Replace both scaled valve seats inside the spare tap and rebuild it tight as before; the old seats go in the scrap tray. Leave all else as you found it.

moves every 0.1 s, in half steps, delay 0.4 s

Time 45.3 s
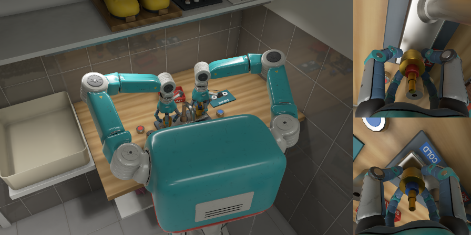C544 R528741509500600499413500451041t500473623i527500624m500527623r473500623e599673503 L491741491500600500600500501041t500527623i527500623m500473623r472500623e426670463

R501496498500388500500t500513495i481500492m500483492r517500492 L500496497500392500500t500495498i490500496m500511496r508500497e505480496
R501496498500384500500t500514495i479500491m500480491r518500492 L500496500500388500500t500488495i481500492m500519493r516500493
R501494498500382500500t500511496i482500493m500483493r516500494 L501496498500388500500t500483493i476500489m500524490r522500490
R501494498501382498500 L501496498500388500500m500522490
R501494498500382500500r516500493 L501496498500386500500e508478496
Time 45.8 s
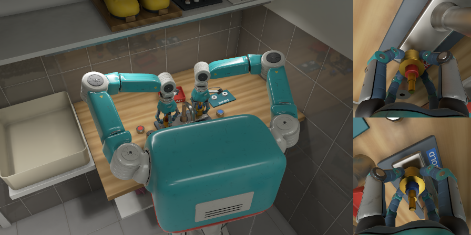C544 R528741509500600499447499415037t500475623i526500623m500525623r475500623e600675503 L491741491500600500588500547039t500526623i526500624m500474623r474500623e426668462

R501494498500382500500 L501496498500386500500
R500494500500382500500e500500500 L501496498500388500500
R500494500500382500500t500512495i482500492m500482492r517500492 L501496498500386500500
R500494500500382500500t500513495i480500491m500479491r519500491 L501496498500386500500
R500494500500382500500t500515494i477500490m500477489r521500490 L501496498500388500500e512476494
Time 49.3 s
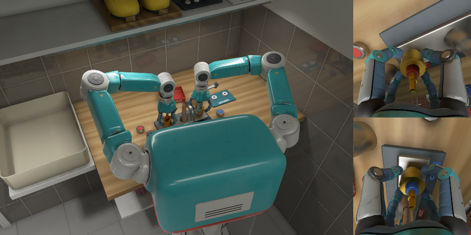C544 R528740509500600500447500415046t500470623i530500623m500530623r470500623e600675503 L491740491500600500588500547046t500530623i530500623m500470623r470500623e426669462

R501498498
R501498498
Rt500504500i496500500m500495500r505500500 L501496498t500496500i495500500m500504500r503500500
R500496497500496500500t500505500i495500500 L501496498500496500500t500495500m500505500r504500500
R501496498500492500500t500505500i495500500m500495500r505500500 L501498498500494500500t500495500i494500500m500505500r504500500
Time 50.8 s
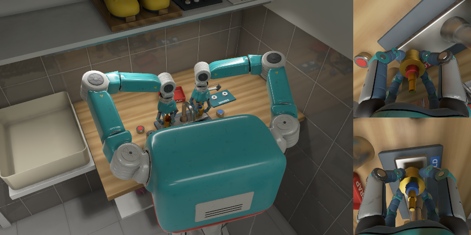C544 R528740509500600500477500403035t500476623i524500623m500524623r476500623e600676503 L491741491500600500570500572036t500525623i524500623m500476623r475500623e427667462

R501494498500382500500 L500494500500386500500
R501494498500382500500 L500494500500386500500
R501494498500384500500 L500494500500388500500
R501494498500382500500 L500494500500388500500t500487495i481501492m500517493r517501493e512474494
R501494498500382500500 L500494500500386500500t500485494i479501490m500520491r520501491
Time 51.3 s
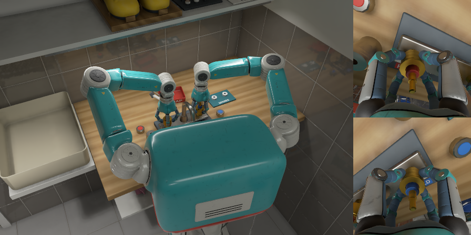C544 R528740509500600500576500436035t500476622i524500623m500524623r476500623e600679503 L491741491500600500472500596035t500525623i524500623m500476623r475500623e429662461

R501494498500382500500e500500500 L500494500500386500500t500484493i477501489m500522490r522501490
R500494500500382500500 L500494500500388500500i477501489r521501490
R501494498500390500500 L498494499500396500500i477501489r521501490
R501494498500432500500 L498494499500434500500i477501489r521501490
R500494500501476498500 L498494499500476500500
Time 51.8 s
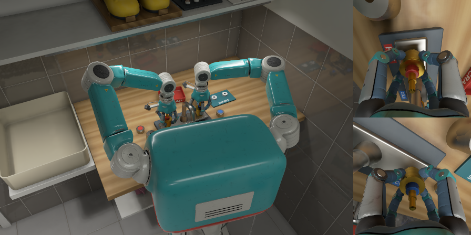C544 R528740509500600500592500539035t500476622i524500623m500524623r476500623e601681504 L491741491500600500403500522035t500524623i524500623m500476623r476500623e432656460

hold
R501494498500500500500
hold
Rt500512495i483500493m500482492r517500492 Lt500488495i482501492m500517493r516501493
R501494498500504500500t500504499i494500498m500494498r506500498 L500494497500504500500t500496499i494500498m500506498r506500498
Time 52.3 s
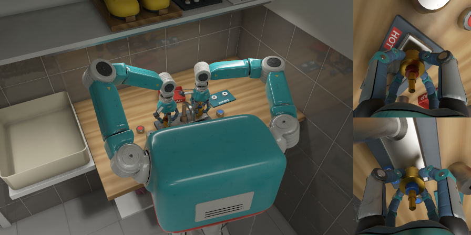C544 R528740509500600500560500580035t500476623i524500623m500524623r476500623e601681504 L491740491500600500404500472035t500524623i524500623m500476623r476500623e434653459

R501494498500508500500t500499500i501500500m500501500r499500500 L500494497500508500500t500501500i501500500m500499500r499500500
R501494498500508500500t500498500i502500500m500502500r498500500 L498494499500508500500t500502500i502500500m500498500r498500500
R501496498503516500500t500497500i503500500m500503500r497500500 L498496499500516500500t500503500i503500500m500497500r497500500
R498498499503554500500m500503500r497500500 L501498498500552500500t500503500i503500500m500497500r497500500
R500498497500594500500 L501498498500590500500
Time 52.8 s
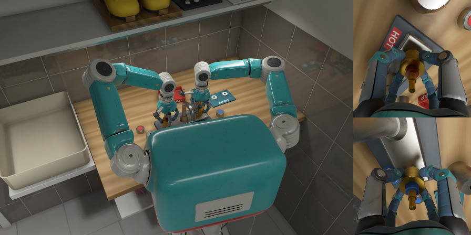C544 R528740509500600500562500578037t500474623i526500623m500525623r475500623e601681504 L491740491500600500403500475037t500525623i525500623m500475623r474500623e434653459

R500498497499612502500 L500498497501608498500i502500500e488518503
R501498498500616500500i501500500m500502500r499500500 L500496497503612500500t500501500r499500500
R501498498500618500500t500499500r499500500e498486499 L501498498502614501500m500499500r499500500e493510502
R500498497502618501500i501500500r499500500 L501498498500614500500e488524506
R501496498502618501500t500499500i501500500 L501498498500612500500
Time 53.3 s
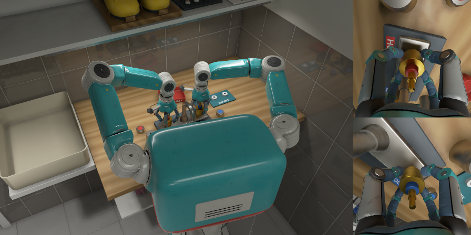C544 R528740509500600500596500529044t500472623i528500623m500529623r471500623e601681504 L491740491500600499405500532045t500529623i529500624m500471623r471500623e431657460

R498498499500618500500t500499500 L498498499503612500500
R498496499500618500500 L498496499503612500500
R500496497500616500500 L500496497500612500500
R501498498500616500500 L501498498500612500500
R501498498500618500500 L501498498502614501500e498514503
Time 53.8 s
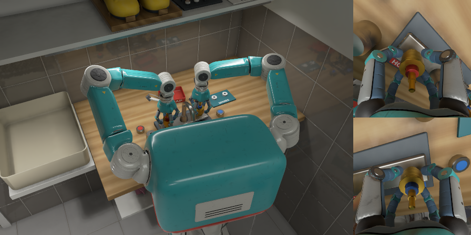C544 R528740509500600500560500420047t500470623i530500623m500530623r470500623e600678503 L491740491500600500492500600046t500530623i530500624m500470623r470500623e428662461

R501498498503618500500 L501498498502614501500
R501496498503618500500 L502498497500612500500
R500496497500618500500e497486498 L501498498500612500500
R500498497500610500500 L501498498500606500500
R501498498500568500500 L500496497500566500500
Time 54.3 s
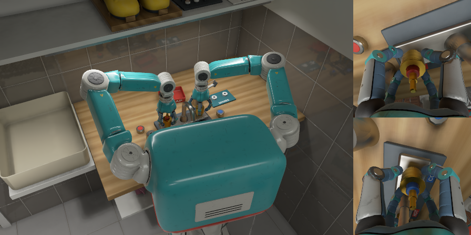C544 R528740509500600500457500410047t500470623i530500623m500530623r470500623e600675503 L491740491500600500583500556046t500530623i530500624m500470623r470500623e426667462

R501498498500524500500
hold
L501498498500500500500
R500496497
hold
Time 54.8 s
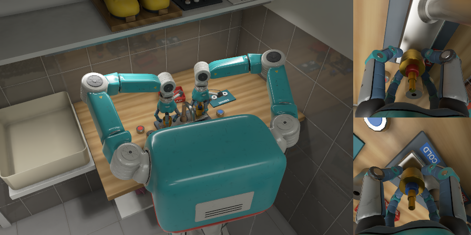C544 R528740509500600499412500453047t500470623i530500623m500530623r470500623e600673502 L491740491500600500600500498046t500530623i530500624m500470623r470500623e425670463

hold
R501496498500496500500t500505500i495500500m500494500r505500500 L501498498501496498500t500495500i494500500m500505500r505500500
R501496498500494500500 L501496498501494498500
R500498500500492500500t500505500i495500500m500494500r505500500 L498496499500492500500t500495500i494500500m500505500r505500500
R500498500500484500500t500505500i495500500r506500500 L498496499500484500500t500499500i499500500r501500500
R500498497500446500500t500503499i495500498m500494498r505500498 L501498498500448500500t500493497i490500496m500509497r509500497
R500498497500406500500t500509496i486500494m500485494r513500494 L501498498499410502500t500487495i481500492m500517493r518500493e508482499
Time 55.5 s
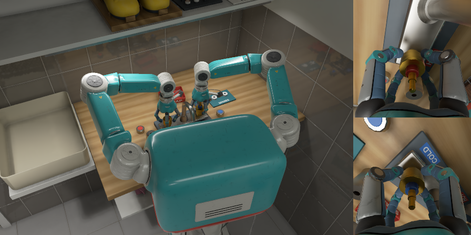C544 R528740509500600499413500451040t500474623i527500623m500527624r473500623e600673502 L491740491501600500600499500040t500527623i527500624m500473623r473500623e425671462

R501498498500388500500t500514493i478500490m500477489r521500490 L501496498499392502500t500483492i476500488m500523489r523500489
R501496498500384500500t500516492i477500489m500476488r523500489 L501494498500388500500
R501496498500382500500t500515493 L500494497500386500500
R501496498500382500500e500502500 L501494498500388500500t500485493i478500489
R501494498500382500500 L501494498500388500500e508478496
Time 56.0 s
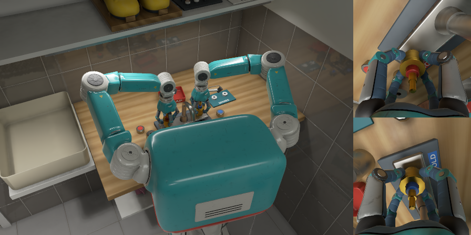C544 R528740509500600500456500410036t500476623i525500623m500525623r475500623e600675503 L491740491500600499583500556035t500524623i524500623m500475623r475500623e426668462

R501494498500382500500 L501494498500386500500
R501496498500382500500 L501494498500388500500
R501494498500382500500 L501494498500388500500
R501494498498382499500 L501494498500386500500e514476495
R501494498500382500500 L501494498500386500500
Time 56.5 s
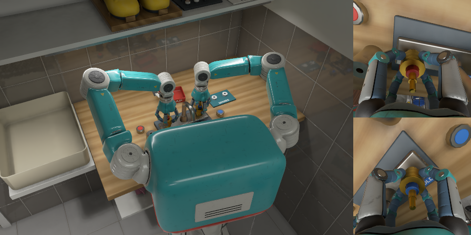C544 R528740509500600500569500427035t500476623i524500623m500525623r476500623e600677503 L491740491500600500482500598035t500524623i524500623m500476623r475500623e428663461

R501494498500384500500 L501494498500388500500
R501494498500384500500 L500494500498388499500
R501494498500382500500 L500494500498386499500
R501494498500390500500 L501494498499394502500e519472495
R501494498501430498500 L501494498499434502500
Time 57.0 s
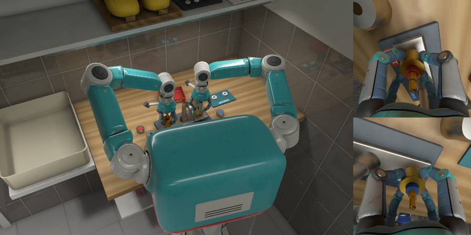C544 R528740509500600500598500517035t500476623i524500623m500524623r476500623e601680504 L491740491500600500410500543035t500524623i524500623m500476623r475500623e431657460

L500494500500476500500
R501494498500496500500
hold
hold
R501494498501504498500t500512496i483500493m500482493r517500493 L500494500500504500500t500489496i483500493m500517493r517500493
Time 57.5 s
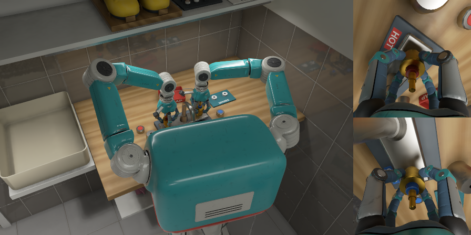C544 R528740509500600500560500580035t500476623i524500623m500524623r476500623e601682504 L491740491500600500404500472035t500524623i524500623m500476623r475500623e434653459

R501494498501506498500t500504499i494500498m500494498r506500498 L500494500500508500500t500496499i494500498m500506498r506500498
R501494498500508500500t500499500i501500500m500501500r499500500 L501494498500508500500t500501500i501500500m500499500r499500500
R501496498500516500500t500498500i502500500m500502500r498500500 L501496498502516501500t500502500i502500500m500498500r498500500
R501496498500554500500t500497500i503500500m500503500r497500500 L500496500503552500500t500503500i503500500m500497500r497500500
R501498498500594500500m500503500r497500500 L500496497500592500500m500497500r497500500
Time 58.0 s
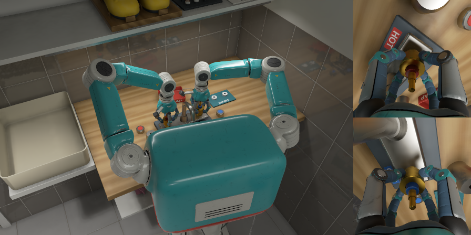C544 R528740509500600500562500579036t500475623i525500623m500525623r475500623e601681504 L491740491500600499403500475036t500525623i525500623m500475623r475500623e434653459

R498498499502614501500i502500500 L500498497500610500500t500501499i501500499r498500500
R501498498502618501500e498486499 L500498497500612500500i502500500m500498500e492516504
R501498498500618500500t500499500i501500500m500501500r499500500 L500498497500612500500t500501500i502500500r499500500
R500496497500616500500i501500500 L500498497502612501500
R500498497500616500500t500499500m500501500r499500500 L500498500501612498500r499500500
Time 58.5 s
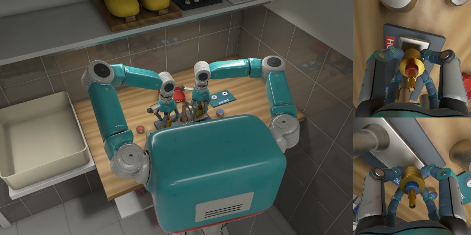C544 R528740509500600500596500529044t500472623i528500623m500529623r471500623e601681504 L491740491500600500406500533044t500528623i528500623m500472623r471500623e431657460

R500498497502618501500t500499500 L500498500500612500500t500501500
R501498498502618501500 L500498497502612501500
R501496498500618500500 L500496497503614500500
R500496500500618500500 L500496497500614500500
R498498499500616500500e500484497 L501498498500612500500
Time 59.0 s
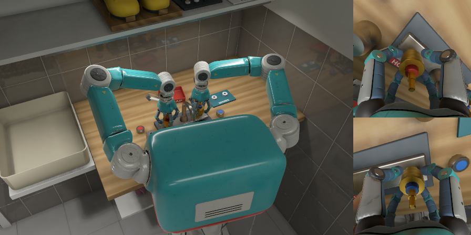C544 R528740509500600500561500420046t500470623i530500623m500530623r470500623e600678503 L491740491500600500492500600046t500530623i530500623m500470623r470500623e429662461

R500498497500616500500 L501498498500612500500
R500496497501618498500 L501498498500612500500
R501498498501618498500 L500498500502612501500e496512502
R501498498502610501500 L501498498500606500500
R501496498502568501500 L500498497500566500500
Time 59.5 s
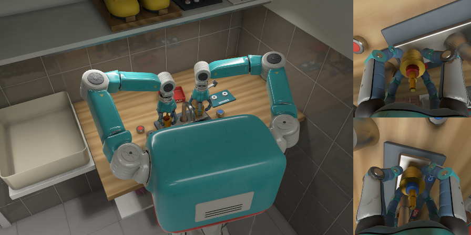C544 R528740509500600499457500410047t500470623i530500623m500530623r470500623e600675503 L491740491500600500583500556046t500530623i530500623m500470623r470500623e426668462

R500496497500524500500 L500498497501524498500
hold
L501496498
hold
hold
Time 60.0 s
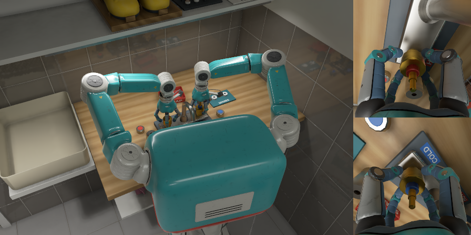C544 R528740509500600500412500453047t500470623i530500623m500530623r470500623e600673502 L491740491500600500600500498046t500530623i530500623m500470623r470500623e425671462

R501498498500496500500t500505500i495500500m500494500r506500500 L501498498500496500500t500496500i495500500m500505500r505500500
R501498498500494500500 L501498498500492500500
R501496498500492500500t500505500i495500500m500494500r506500500 L501498498500492500500t500496500i495500500m500505500r505500500
R501496498500484500500t500501500m500499500r501500500 L500496497500484500500t500496500i495500500m500506500r501500500
R501496498500452500500t500507497i491500496m500490496r510500496 L501496498500446500500t500498499i495500498m500505498r505500498
R500496497500414500500t500513495i482500493m500481492r519500492 L501496498500406500500t500492497i486500495m500514495r514500495e508482499
R500496497500396500500t500517492i477500488m500474487r525500487 L501496498499386502500t500489495i483500492m500517492r518500493
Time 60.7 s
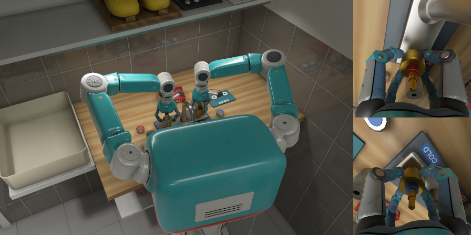C544 R528740509500600499413500450040t500474624i527500623m500527624r473500624e600673502 L491740491500600500600500501040t500527623i526500623m500474623r473500623e425670462

R500494497500392500500t500516493i477500489m500476488r524500488 L501494498500382500500i484500493
R500492497500392500500i478500490 L501494498500380500500t500488495i482500492m500519491r519500492
R500492497500392500500r523500489 L501492498500380500500t500487495i480500491m500521490r521500491e508478496
R501492498500392500500 L501492498500380500500t500485494i478500489m500523489r523500489e511474496
R501492498500394500500 L500492500500382500500e511476496
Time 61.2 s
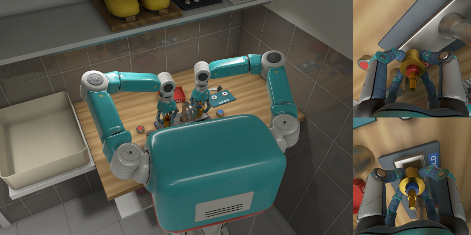C544 R528740509500600500461500408036t500475623i524500623m500525623r475500623e600675503 L491740491500600500575501566037t500525622i524500623m500475623r474500623e427667462

R500490497500394500500 L500492500500382500500t500486494
R500490497500392500500 L500492500500380500500
R501494498500392500500 L500490500500380500500
R501496498498400499500 L500490500500380500500
R501496498498438499500 L500490500500382500500e518470493
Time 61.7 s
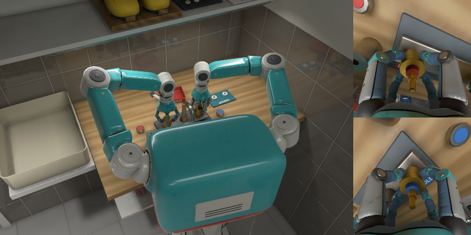C544 R528739509500600500565500424036t500475623i525500623m500525623r475500623e600678503 L491740491500600500463500593036t500525622i524500623m500476623r475500623e429661461

R500498497500476500500 L501492498500390500500
R501498498 L501496498499430502500
L500496497500474500500
L498496499500496500500t500488495i481500492m500520491r519500492
Lt500491497i485500494m500516493r516500494
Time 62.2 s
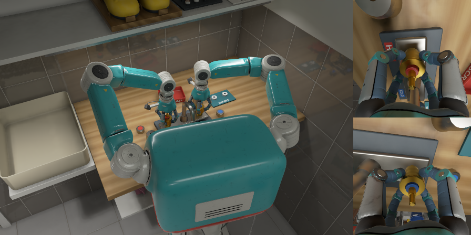C544 R528739509500600500598500482036t500475623i525500623m500525623r475500623e601680504 L491739491500600500402500520036t500525622i524500623m500476623r475500623e432654459

hold
R501492498 L501494498500502500500
R500474497500502500500 L500472497500516500500t500490496
R500454497e501472496 L500444497500534500500
R501432498500504500500e501460493 L500422497500548500500
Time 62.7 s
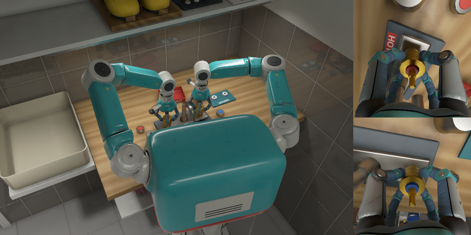C544 R528739509500600500598500482036t500475623i525500623m500525623r475500623e601680504 L491739491500600500400500499036t500525623i524500623m500476623r475500623e433654459

R502420497500504500500 L497416500500556500500t500489496i483500493m499517493r517500493
R507432491500504500500 L483438515500560500500t500487495i481500492m499519491r519500492
R515454481500504500500 L466468532500562500500t500486494i479500490m499522490r522500490
R533478464500504500500 L449496546500566500500t500485493i478500489m499523488r523500489
R546494450500506500500 L442516556503572500500
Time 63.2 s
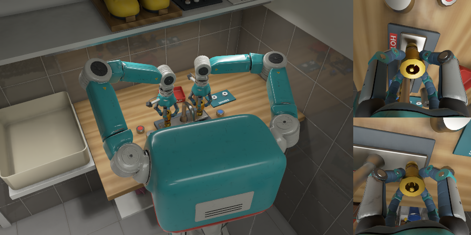C544 R528728509500600500598500480036t500475623i525500623m500525623r475500623e601672502 L491727491500600500403500526036t500525623i524500623m500476623r475500623e430650456

R554516443500506500500 L450534548503580500500m499522489
R551538444500506500500 L462548533500586500500
R544558453500506500500 L467564530500588500500
R535570461500508500500 L468574531502588501500
R533576464500508500500 L472564526502582501500
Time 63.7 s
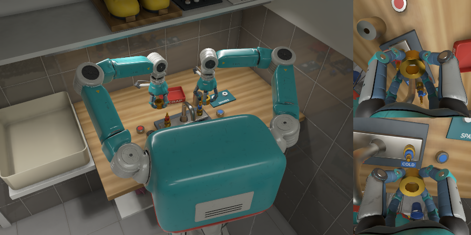C544 R536721500500600500597500476036t500475623i525500623m500525623r475500623e611669500 L479724502500600500437500578036t500525622i524500623m500476623r475500623e423659457

R531574466498508499500e517534501 L478548518503572500500
R526570472 L485546513501552498500
R517564481500502500500 L487550510500532500500
R509548489 L491546508502516501500
R504530495 L496534502502506501500
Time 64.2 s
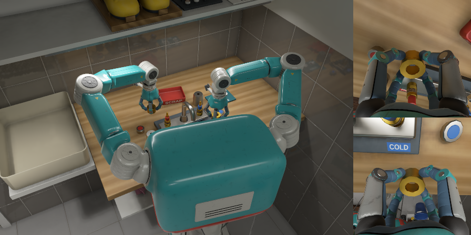C544 R547739489500600500595500469036t500475623i524500623m500525623r475500623e619677500 L471742511500600499511501599036t500525622i524500623m500476623r475500623e420673460

R501512496 L498516499500502500500
L501502498
hold
hold
Rt500512495i483500493m499482493r518500493 Lt500489496i483500493m499517493r517500493
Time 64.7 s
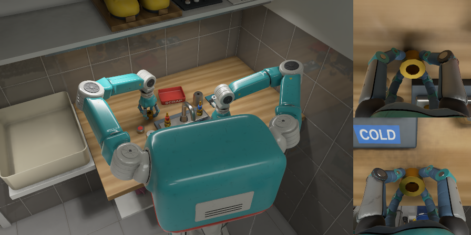C544 R550753486500600500595500468036t500476623i524500623m500525623r475500623e620685500 L468753513500600500533500595036t500525622i524500623m500476623r475500623e420679462

R500496500t500504499i494500498m500494498r506500498 Lt500496499i494500498m500506498r506500498
Rt500499500i501500500m500501500r499500500 L500498497t500501500i501500500m500499500r499500500
R500492500t500498500i502500500m500502500r498500500 L500494497t500502500i502500500m500498500r498500500
R498470499t500498500i502500500r498500500 L500486497t500503500i503500500m500497500r497500500e503488500
R493444499 L500472497t500504500i504500500m500497500r497500500
R483418499 L497458490t500506500i507500500m500493500r494500500
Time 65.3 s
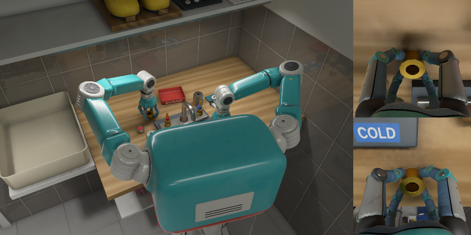C544 R550753485500600500595500468040t500474623i526500623m500527624r473500623e620684500 L468753513500600500533500594039t500527623i526500623m500474623r473500623e420679462

R470404500t500499500i501500500m500501500 L495450481
R459400501e466442499 L489448469
R456400501t500499500i501500500e460442497 L487452457i502500500r498500500
R456402501500502500500e459446494 L485456451
R454406500 L485460448
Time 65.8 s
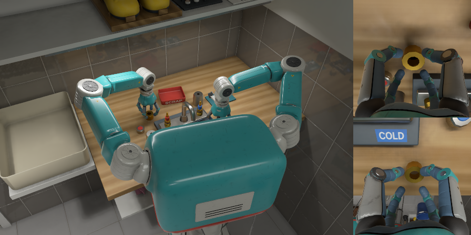C544 R545734486500600500595500468042t500472623i528500623m500528623r472500623e618675500 L467744510500600500533500594052t500533623i533500623m500467623r467500623e419674460

R449422501 L483462447
R440442502 L482460448
R422468506 L483460447
R407488506 L485462448
R398498507 L482462448500500500500e475476458
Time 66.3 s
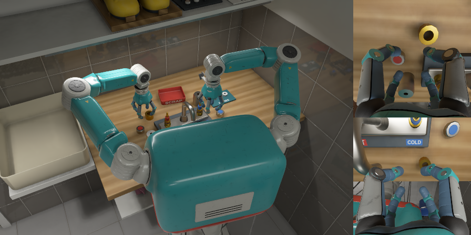C544 R534712487500600499594500467044t500472623i528500623m500529624r472500623e606662498 L463735499500600500533500595054t500534623i534500623m500466623r466500623e410667450

R397498506 L482460448e477472454
R402498505 L484460445
R412504506502500501500 L485464448
R431522505 L487466455
R450544502 L489470461
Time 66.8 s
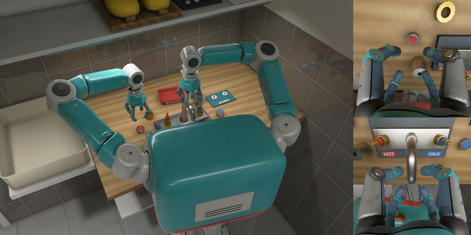C544 R509709489501600499594499467044t500472623i528500623m500529624r472500623e581660497 L458725485500600500533500595054t500534623i534500623m500466623r466500623e402660439

R466548502 L492478471
R476538502 L493486482
R488520499 L497492490
hold
hold
